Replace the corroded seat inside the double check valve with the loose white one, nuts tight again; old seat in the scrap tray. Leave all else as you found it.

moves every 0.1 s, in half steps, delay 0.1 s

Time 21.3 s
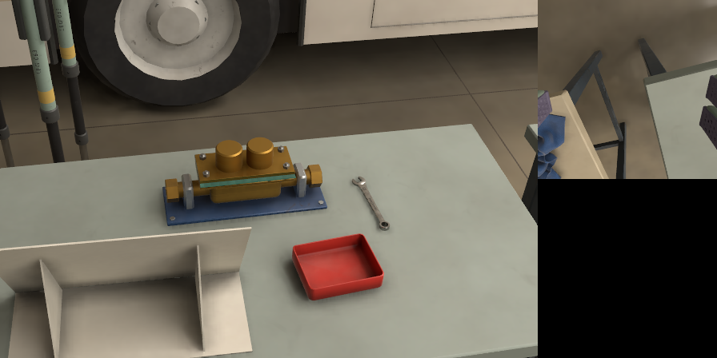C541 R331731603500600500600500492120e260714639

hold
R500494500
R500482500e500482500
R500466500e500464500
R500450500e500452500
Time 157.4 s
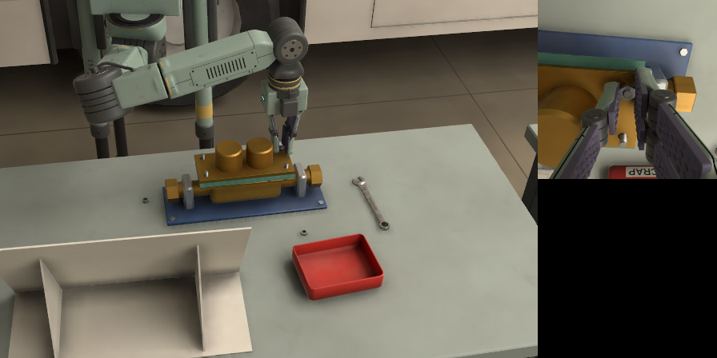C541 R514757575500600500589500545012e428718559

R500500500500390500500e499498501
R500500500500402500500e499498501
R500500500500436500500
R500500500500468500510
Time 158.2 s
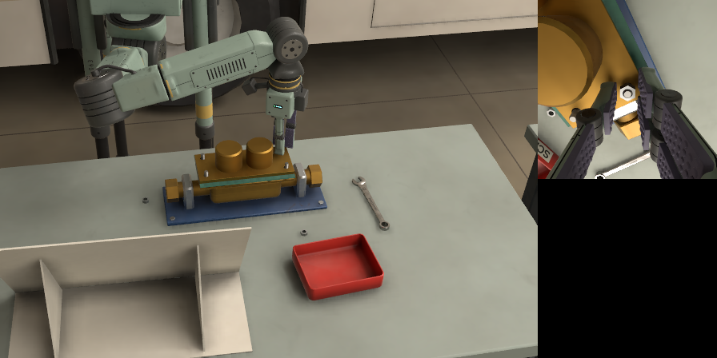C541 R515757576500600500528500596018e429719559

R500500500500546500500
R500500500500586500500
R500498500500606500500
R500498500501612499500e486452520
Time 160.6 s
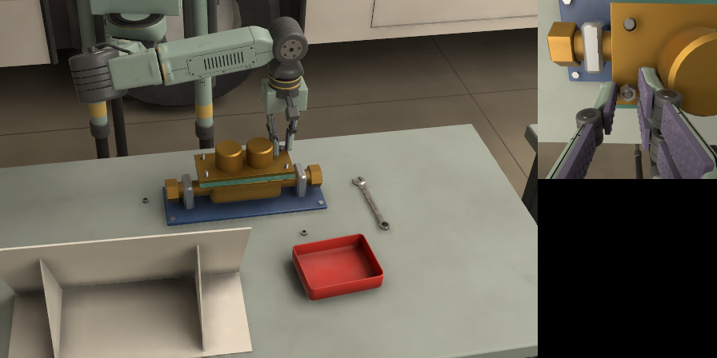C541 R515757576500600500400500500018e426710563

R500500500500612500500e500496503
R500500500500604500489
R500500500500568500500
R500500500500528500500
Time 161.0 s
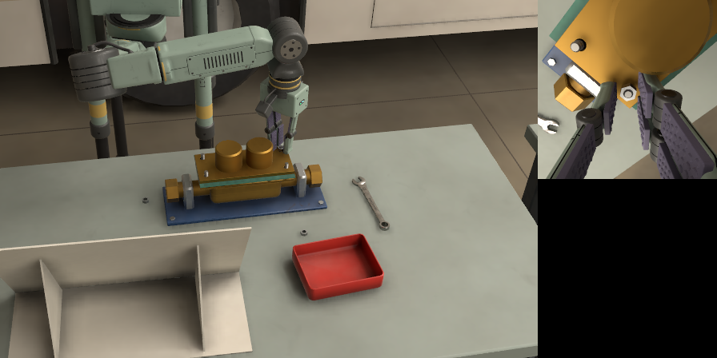C541 R515757576500600500427500569017e425707565

hold
hold
hold
hold
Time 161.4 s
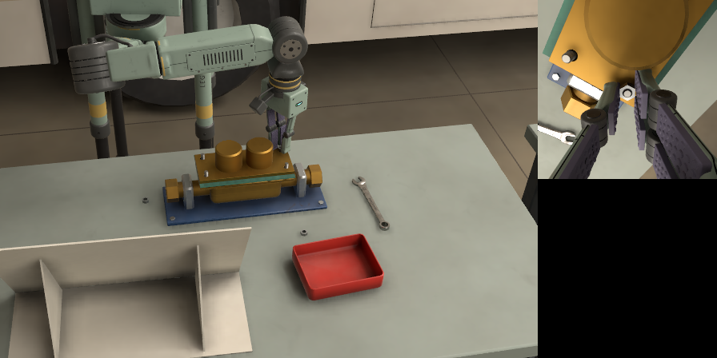C541 R515757576500600500431500573012e425706565

R500500500500456500500
R500500500500410500500
R500500500500388500500e512552476
R501500499500390500500
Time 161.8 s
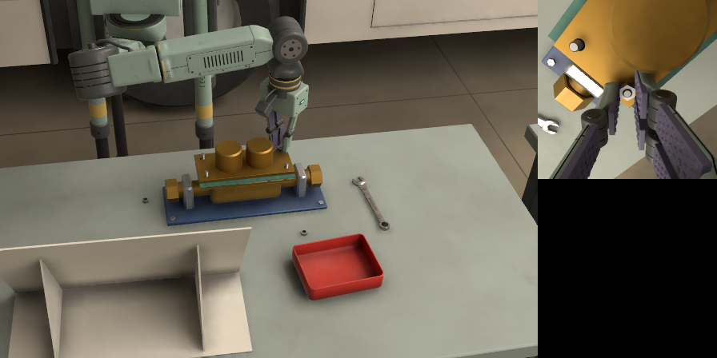C541 R514757576500600500408500540012e427712562

R501500499500386500500
R501500499500386500500e506522491
R501500499500388500500e501510496
R501500499500388500500e500500500
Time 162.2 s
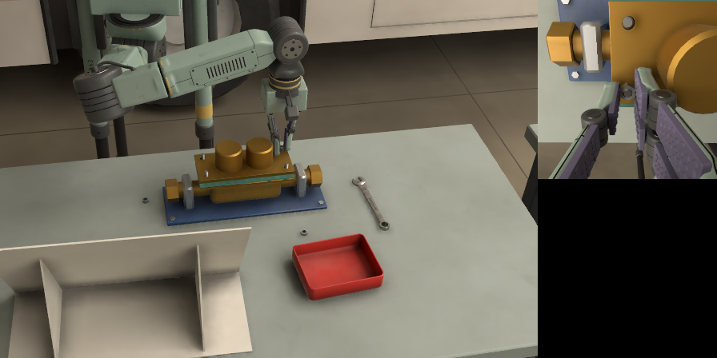C541 R514757576500600500408500462012e429718560

R501500499500388500500e500500500
R501500499501386499500e501506499
R501500499500388497500e497500500
R501500499500388497500e500502500
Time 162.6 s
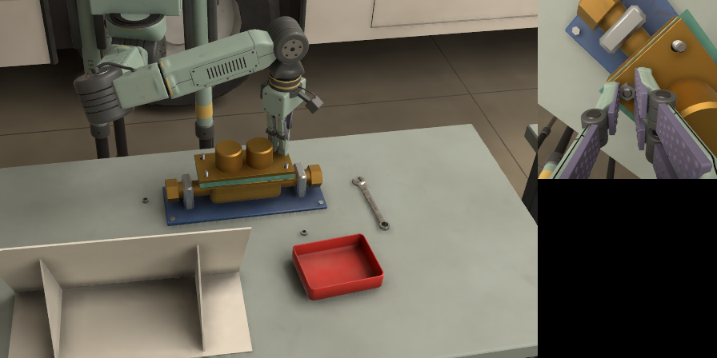C541 R514756576500600500464500407012e429719559

R503500500499388499500e499494501
R503500500500386500500e503500500
R503500500500386500500e499494501
R503500500500388500500e500500500
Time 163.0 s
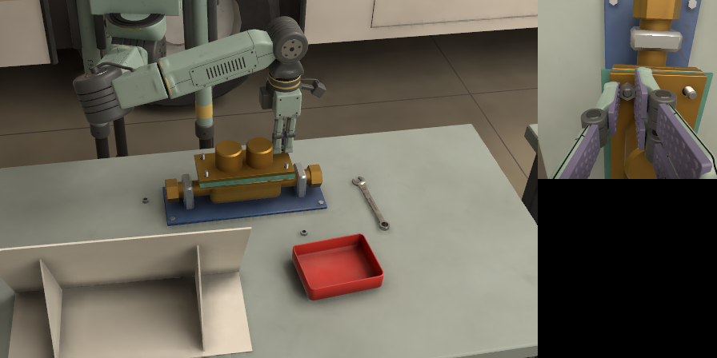C541 R514756576500600500543500410012e429718559

R503500500500390500500e497492503
R501500501501388499500
R501500501501386499500e497500500
R501500501500386500500e501504499
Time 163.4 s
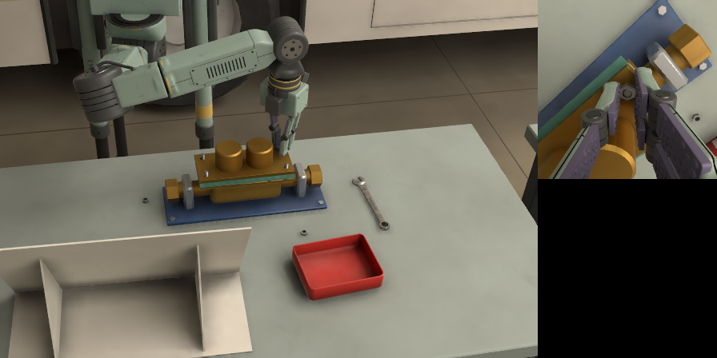C541 R514756575500600500594500467012e429719559

R501500501500388500500e497492503
R501500501500388500500e500500500
R501500501501386499500e497492503
R501500501500388500500
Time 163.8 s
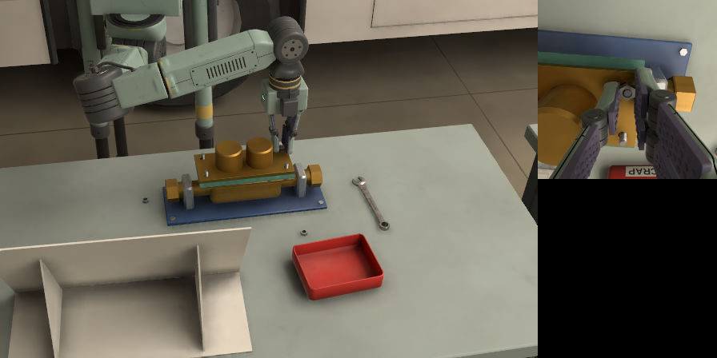C541 R514756575500600500589500546012e428718560

R501500501500392500500e500500500
R500500500500402500500e499496501
R500500500500436500500
R500500500500468500510
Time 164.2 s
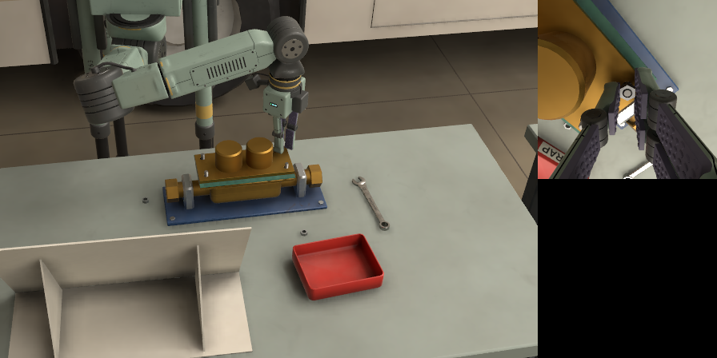C541 R515756576500600500537500593012e429718560

R500500500500488500506
hold
hold
R500500500500508500500
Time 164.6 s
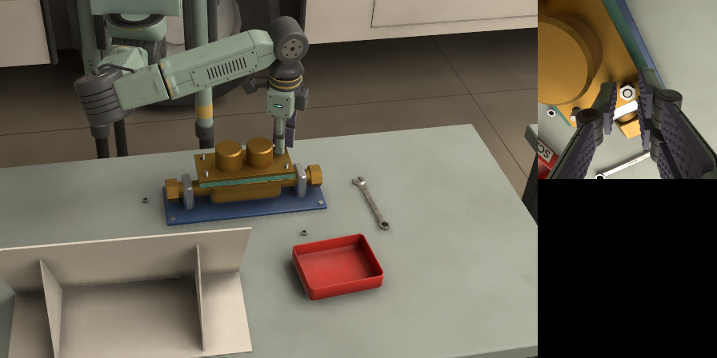C541 R515756576500600500528500596018e429719559

R500500500500546500500
R500500500500586500500
R500500500500608500500e486454517
R500500500501612499500
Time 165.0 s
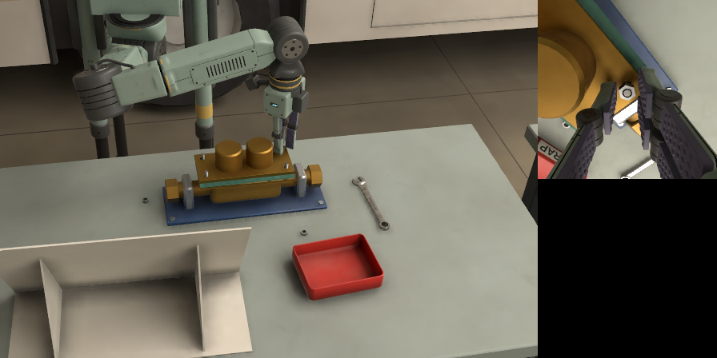C541 R515756576500600500564500577018e427713561

R500500500500612500500e492480509
R500500500500612500500
R500500500500612500500e500502500
R499498501500612500500e499504499
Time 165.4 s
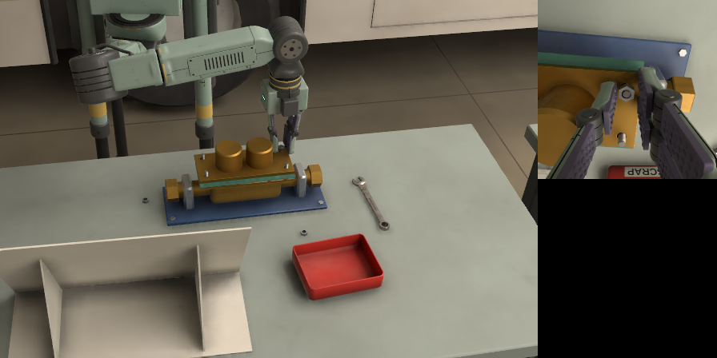C541 R515756575500600500600500508018e426709563

R500500500501614499500e500512494
R500500500500614500500e499496501
R500500500500614500500e500500500
R500500500500612500500e500494503
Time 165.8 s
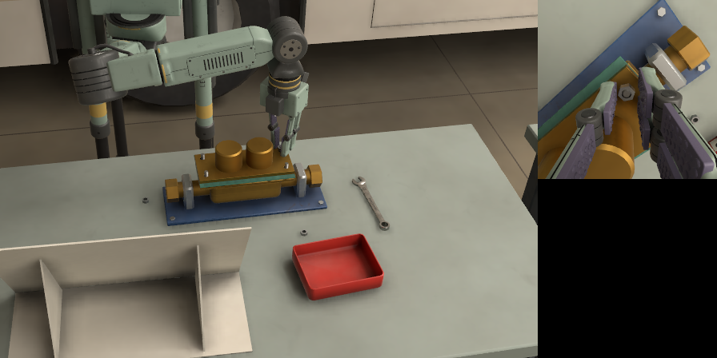C541 R515756576500600500575500434018e426710563

R500500500500614500500e499502499
R500500500500614500500e503506497
R500502500500614500500e501502499
R500500500500612500500e500500500
